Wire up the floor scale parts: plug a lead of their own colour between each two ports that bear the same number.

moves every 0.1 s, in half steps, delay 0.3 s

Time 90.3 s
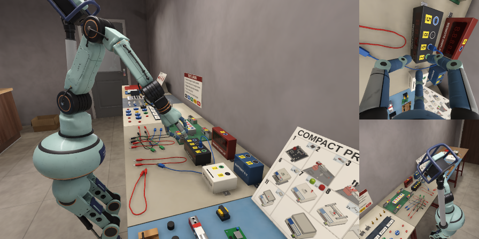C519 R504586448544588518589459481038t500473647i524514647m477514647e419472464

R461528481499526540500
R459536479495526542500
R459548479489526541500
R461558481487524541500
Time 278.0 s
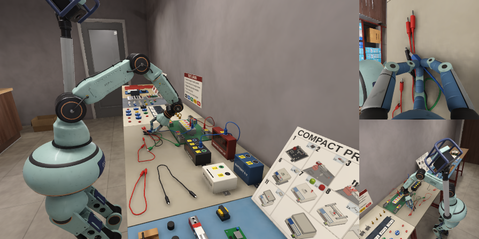C519 R456612539433572517570569482003t500494642i509506646m491507646e449505493

Rt500496502
Rt500505499i491499497
Rt500508497
R500496498
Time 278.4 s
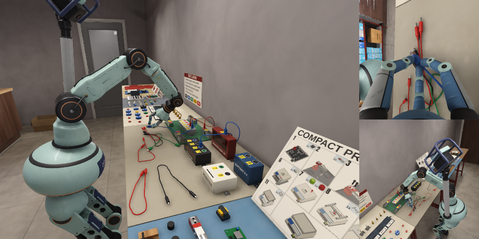C519 R456607539433572517570569482013t500477650i509506646m492506646e447501492

R500478498502500498500
R504456494503500492500
R515432483497504486500
R524420470491508483500
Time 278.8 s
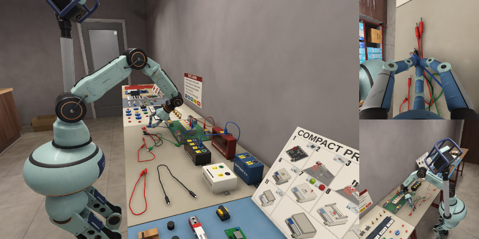C519 R456603539434573517571568483008t500485647i509506646m491506646e446500491

R535426460485510481500
R543440455479512478500
R545456453475514480500
R543466455475514480500
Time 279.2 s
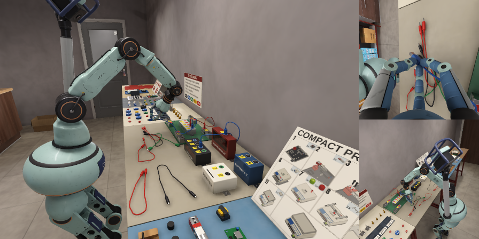C519 R461589533444581516578558475008t500485647i509506646m491506646e439486484

R545474455475514480500
R545478455475516482500
R545482459475516482500
R543486461477516480500
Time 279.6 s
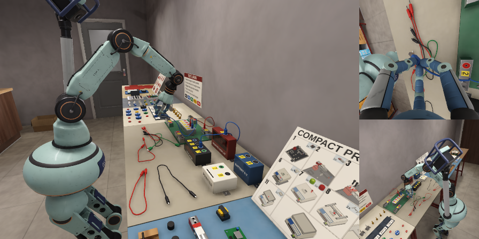C519 R472581522458591505581540458008t500485647i509506646m491506646e434480479

R543488461477516480500
R545488461477516480500
R547490463477518480500
R545492465477518480500
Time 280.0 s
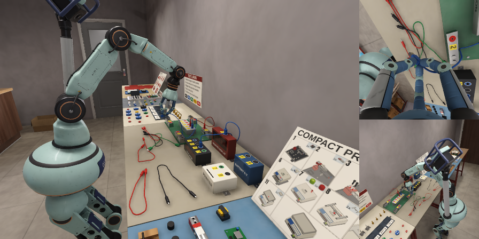C519 R482578513471596493579520442008t500485647i509506646m491506646e433479477

R547494465477516480500
R548494467479516478500
R548494469480518476500
R550492470480518476500
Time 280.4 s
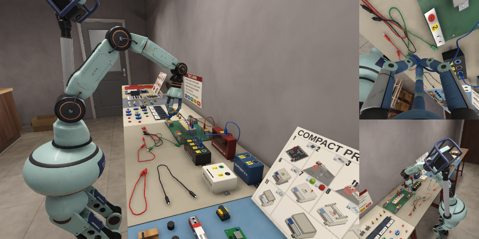C519 R494576503485596478570495429008t500485647i509506646m491506646e434480477

R550494474482516477500
R552494474484516475500
R554494476484516475500
R556492476484516473500
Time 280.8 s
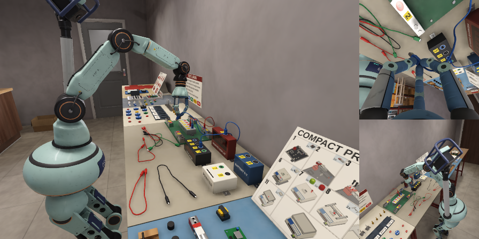C519 R506575497498594466557473423008t500485647i509506646m491506646e437482478

R558490478484514473500
R556488478486514473500
R552482478488516471500
R544480473488514471500
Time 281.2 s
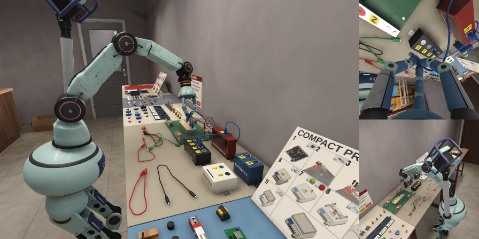C519 R517573491510589455542456421008t500485647i509506646m491506646e440486480

R514502469483510479500
R486536471479508488500
R479570482478504496500
R486588493480500503500
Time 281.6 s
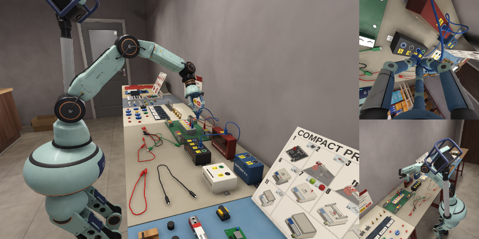C519 R526570485521581445524441423008t500485647i509506646m491506646e442488481

R494576498488500505500
R498550500494500506500
R498524500
hold
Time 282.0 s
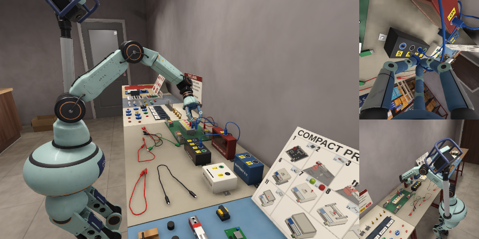C519 R523586482520572434523431431008t500485647i509506646m491506646e446495485

hold
hold
hold
hold
hold
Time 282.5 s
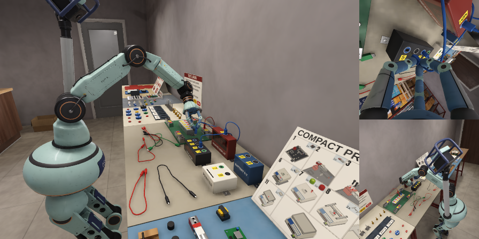C519 R522589482519572433524430432008t500485647i509506646m491506646e448498486

R494512496504492496500
R489524491509486493500
R489520491506490494500
R494512494
R498510496
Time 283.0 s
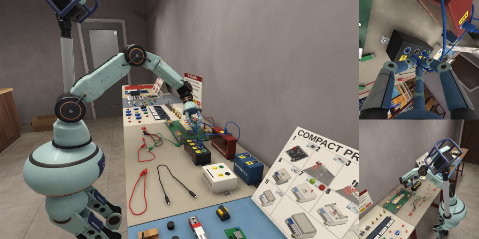C519 R522591482523573435525431432008t500485647i509506646m491506646e446495485

R500508496
R498506494
R498506494
R500506498
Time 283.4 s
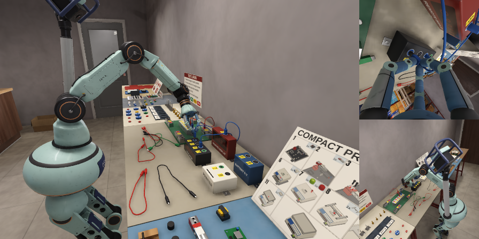C519 R521594480526573437526432431008t500485647i509506646m491506646e446494485

R500506500
R500504502
R500504502
R500504500
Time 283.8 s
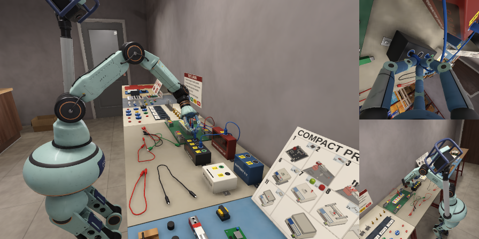C519 R521595479526573437526432431008t500485647i509506646m492506646e446495484

R500504500502500500500
hold
hold
R502506500504500500500t500501500
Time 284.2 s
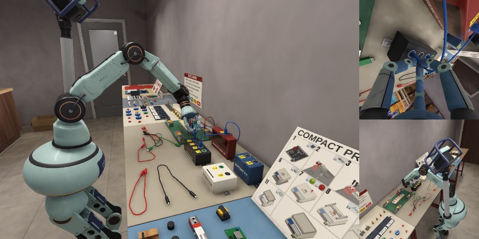C519 R521596480526574438526432431008t500485647i509506647m492506646e446495485

R502508500508500503500
R502510500510500505500
R502510500510500505500i491497496m509496496
hold
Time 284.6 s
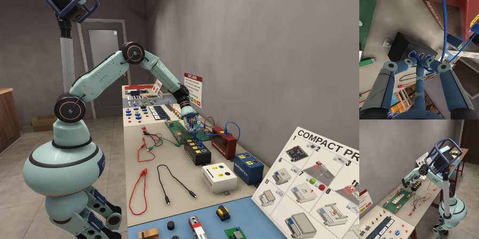C519 R521596480525576440526435429008t500486647i509507647m492508646e446494484

hold
R500514504
R499520508
hold
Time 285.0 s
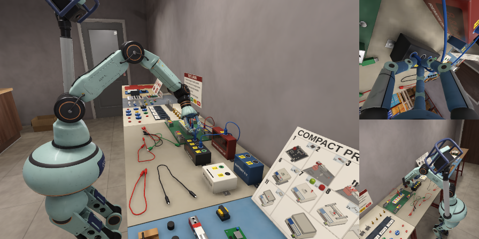C519 R521597480524578443527438427009t500486647i509508647m492509647e446494483

hold
hold
hold
hold
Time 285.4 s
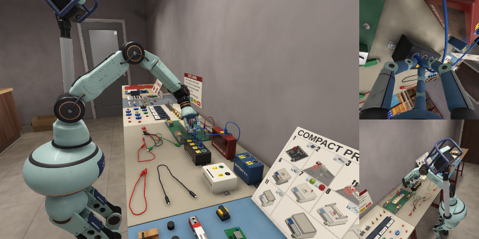C519 R520598481524578442527437427012t500486647i509510647m491511647e447495484

R502512500
R502512502
R500516504
R500520504
R502520502
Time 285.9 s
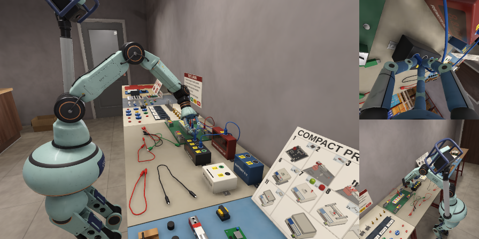C519 R520598481524578442527437427011t500486647i509510647m491511647e447495484

hold
hold
hold
R502522502
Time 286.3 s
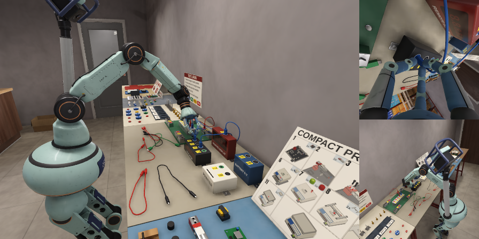C519 R520599482525578442527437427014t500486647i509513648m491514648e447495484

R502526506
R504526504
hold
R504522500
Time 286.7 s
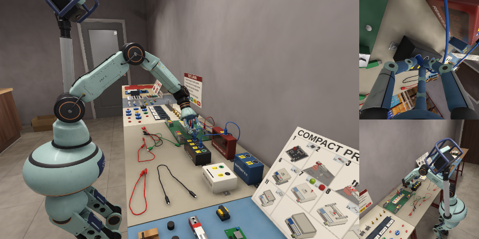C519 R520599482525578442526437427017t500486647i509515648m491516648e447496485

hold
R504520498
R504514494
R507506490
R507500488
